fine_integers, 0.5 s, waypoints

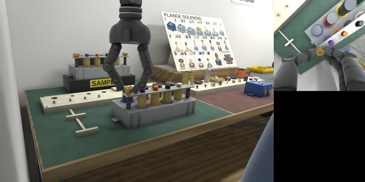R 531 117 126, 0 0 -100, -65 -76 0, 26, tips 0 -25 177, 15 24 178, -15 23 178. Base. Camera 55 386 268, 81 -51 -28, -52 -85 4
53115,11656,12556,-29492,10783,34,2568,0,-2473,17682,1517,2375,17801,-1517,2315,17817,0,0,0

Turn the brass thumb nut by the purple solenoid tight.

52891,11717,12587,-31132,-3937,87,2541,0,-2437,17672,1517,2394,17796,-1517,2248,17810,4,5,-1
